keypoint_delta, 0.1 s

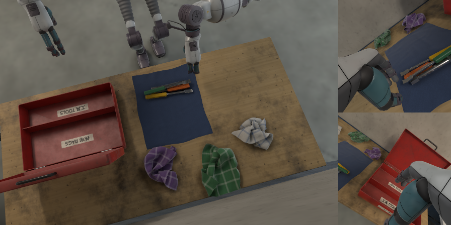R -476 848 581, 0 100 0, 30 0 -95, 119, tips 21 -14 152, 30 130 154, 6 130 155. L 63 1114 583, 0 100 -1, -21 1 98, 30, tips 22 -33 153, 30 -83 154, 6 -83 155. Base. Camera 2020, -3 96 29, 100 4 0

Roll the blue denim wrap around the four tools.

R502501498t500500500i500500500 L501501499501501495500501504t500500500i500500500m500499500 B461485500
